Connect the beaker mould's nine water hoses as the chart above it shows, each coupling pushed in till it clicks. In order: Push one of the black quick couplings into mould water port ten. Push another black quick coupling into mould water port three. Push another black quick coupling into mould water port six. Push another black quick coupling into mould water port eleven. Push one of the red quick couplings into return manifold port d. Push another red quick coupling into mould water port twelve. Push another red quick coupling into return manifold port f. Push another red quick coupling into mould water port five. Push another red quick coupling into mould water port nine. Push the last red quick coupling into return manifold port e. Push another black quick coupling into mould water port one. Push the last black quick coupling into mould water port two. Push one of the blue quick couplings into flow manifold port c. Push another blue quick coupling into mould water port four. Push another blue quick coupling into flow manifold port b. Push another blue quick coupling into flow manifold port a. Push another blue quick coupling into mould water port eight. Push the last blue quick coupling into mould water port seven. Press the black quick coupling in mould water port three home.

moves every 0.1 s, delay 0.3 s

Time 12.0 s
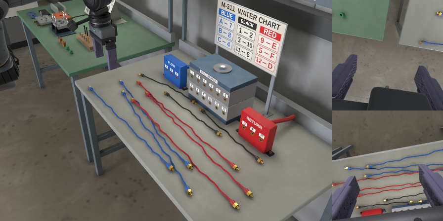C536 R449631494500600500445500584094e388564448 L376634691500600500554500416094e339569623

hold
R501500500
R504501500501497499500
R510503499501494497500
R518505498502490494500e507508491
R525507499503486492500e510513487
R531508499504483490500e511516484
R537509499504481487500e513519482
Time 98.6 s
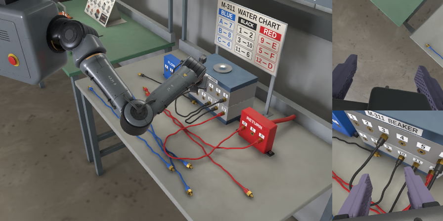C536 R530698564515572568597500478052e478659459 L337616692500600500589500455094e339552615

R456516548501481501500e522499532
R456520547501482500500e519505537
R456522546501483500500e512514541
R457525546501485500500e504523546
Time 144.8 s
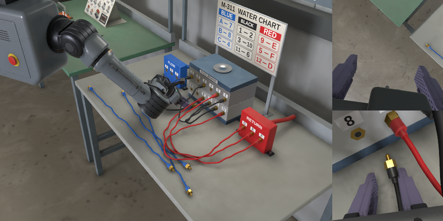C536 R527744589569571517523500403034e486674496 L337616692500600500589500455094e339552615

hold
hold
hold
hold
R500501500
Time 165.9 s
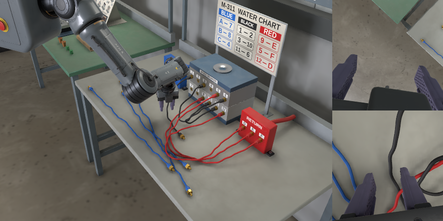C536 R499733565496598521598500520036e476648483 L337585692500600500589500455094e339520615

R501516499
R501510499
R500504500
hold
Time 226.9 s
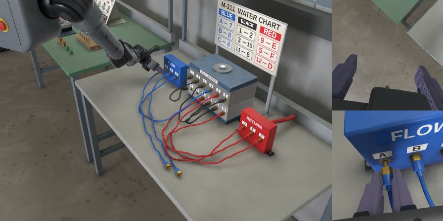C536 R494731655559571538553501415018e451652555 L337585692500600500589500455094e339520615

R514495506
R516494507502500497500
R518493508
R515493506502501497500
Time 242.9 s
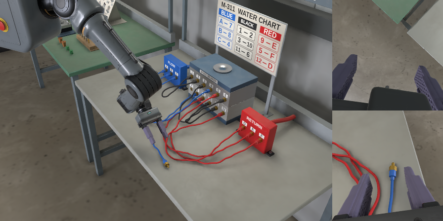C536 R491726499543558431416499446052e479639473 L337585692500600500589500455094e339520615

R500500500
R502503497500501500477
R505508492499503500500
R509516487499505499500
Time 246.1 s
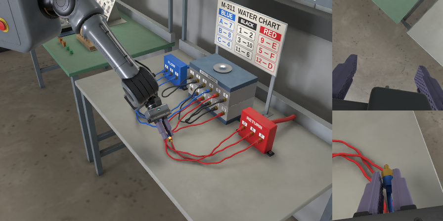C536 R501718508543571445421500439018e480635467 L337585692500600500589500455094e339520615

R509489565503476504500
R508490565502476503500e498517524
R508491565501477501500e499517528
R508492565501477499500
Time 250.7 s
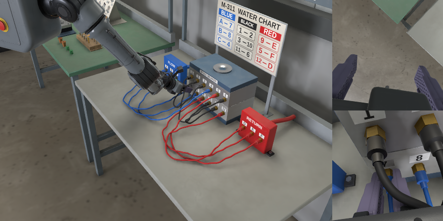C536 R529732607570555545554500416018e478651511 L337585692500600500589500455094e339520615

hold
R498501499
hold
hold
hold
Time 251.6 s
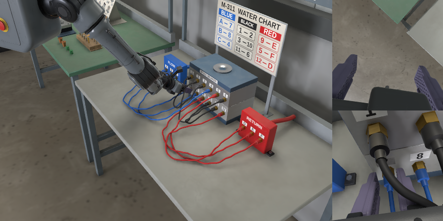C536 R528732607570556545554500416028e478651510 L337585692500600500589500455094e339520615

R463470476
R459467473e507489470
R464466476
R487462487
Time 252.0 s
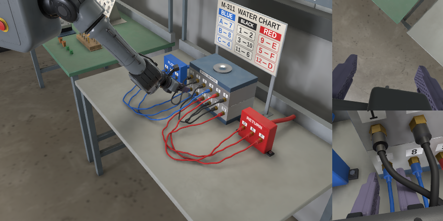C536 R519725602570556545554500416029e482648500 L337585692500600500589500455094e339520615

R515457499500500500500
R536459507500500501500
R542465508499500502500
R536471498497500505500
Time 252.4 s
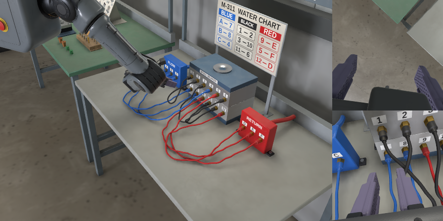C536 R509709593569556545554500416029e487640492 L337585692500600500589500455094e339520615

R528474486495499508500
R512477475494499509500e502481472
R493479468494500508500e498484472
R484485472496500506500e497488478
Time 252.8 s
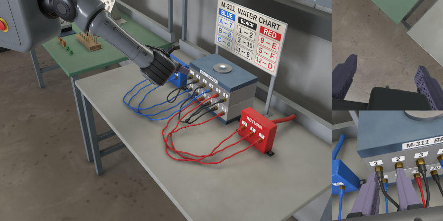C536 R525694594567561543554500416029e493630484 L337585692500600500589500455094e339520615

R487491481497500504500
R493496491498500503500
R497499498
hold
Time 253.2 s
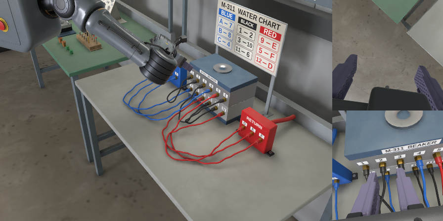C536 R523686582560570539554500416029e492624474 L337585692500600500589500455094e339520615

hold
hold
hold
R508508501
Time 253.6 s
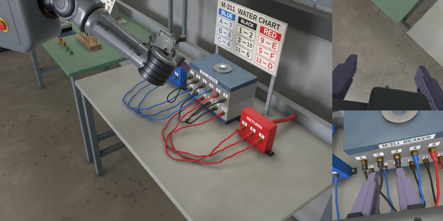C536 R522685581558572538554500416029e492624474 L337585692500600500589500455094e339520615

R518518503
R530531506501500499500
R538542508
R533546508
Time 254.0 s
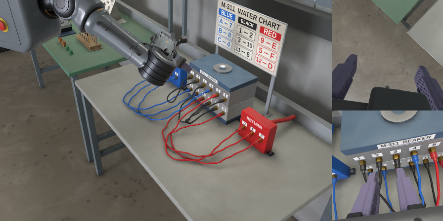C536 R526689581558572538554500416029e492625475 L337585692500600500589500455094e339520615

R522543508
R511533505
R505521503
R502509501500500499500
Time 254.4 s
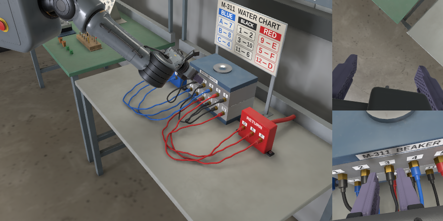C536 R540708585559571538554500416029e490633483 L337585692500600500589500455094e339520615

R500502500500500499471
R500500500
hold
hold
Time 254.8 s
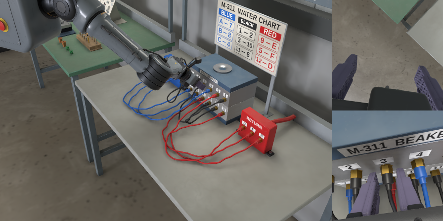C536 R541713586560571538554500416029e489636485 L337585692500600500589500455094e339520615

hold
hold
hold
R502499501
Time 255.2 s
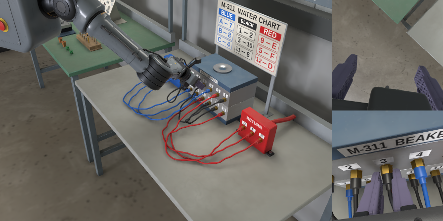C536 R541713586560571538554500416018e489636485 L337585692500600500589500455094e339520615

R504499503
R507497504501500499500
R509496505502500498500
hold
R507497504
R504498502501500499500
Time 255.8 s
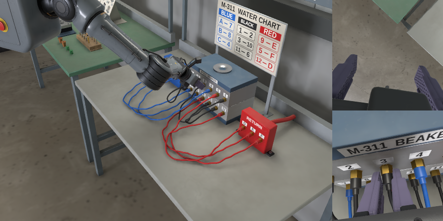C536 R541713586559571538554500416018e489636486 L337585691500600500589500455094e339520615

R502499501500500500500
R501500501
R501500501
hold
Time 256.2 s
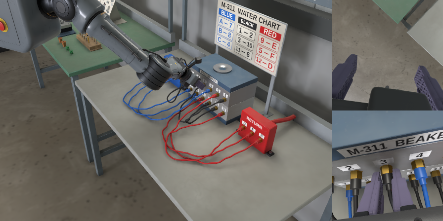C536 R541713586559571539554500416018e489636485 L337585692500600500589500455094e339520615

hold
R501500501500500500511
hold
hold
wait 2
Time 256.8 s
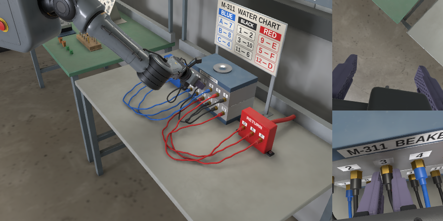C536 R541713586559571538554500416018e489636485 L337585692500600500589500455094e339520615

hold
R497495498
R491487494
R483474488e504484480
R477459483e507472473
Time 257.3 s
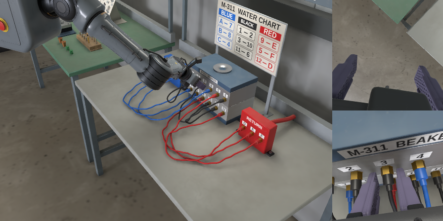C536 R541713586559571538554500416029e489635485 L337585692500600500589500455094e339520615

R475452483e510465474
R478453486e510466480
R482464489
R488478492
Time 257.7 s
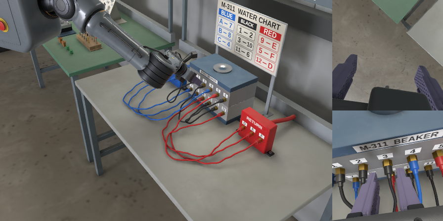C536 R533699580559571539554500416029e492624475 L337585692500600500589500455094e339520615

R493489495
hold
hold
R500500500
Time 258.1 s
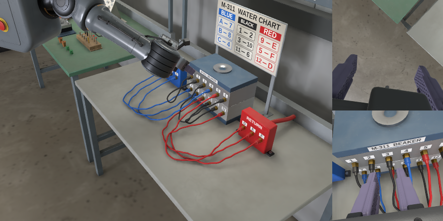C536 R526686576559571539554500416029e495615471 L337585692500600500589500455094e339520615

hold
hold
hold
hold
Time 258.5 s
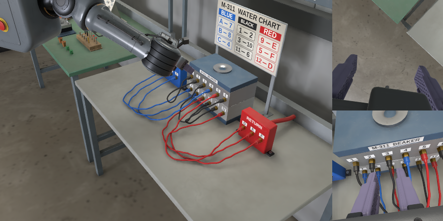C536 R525685576559571538554500416029e495615471 L337585692500600500589500455094e339520615

hold
hold
hold
hold
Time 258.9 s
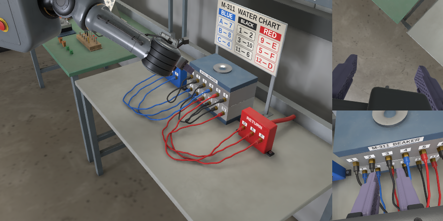C536 R525685576559571538554500416029e495615471 L337585692500600500589500455094e339520615

hold
hold
hold
hold
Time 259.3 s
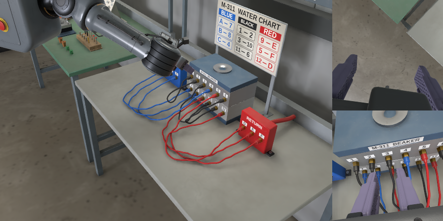C536 R525685576559571538554500416029e495615471 L337585692500600500589500455094e339520615

done
